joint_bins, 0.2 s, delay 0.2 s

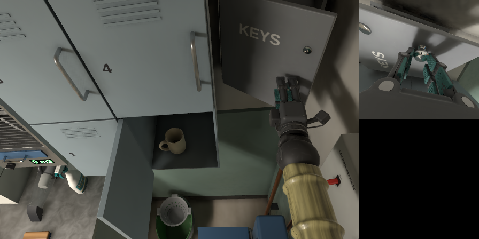R joints 143 11 44 81 -22 8 80, 952 149 417, 77 64 -7, -6 -4 -100, 34. Torso joints 792. Camera 458 -79 981, 31 53 -79, 72 -67 -16

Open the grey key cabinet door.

141 126 124 145 126 134 140 45 128
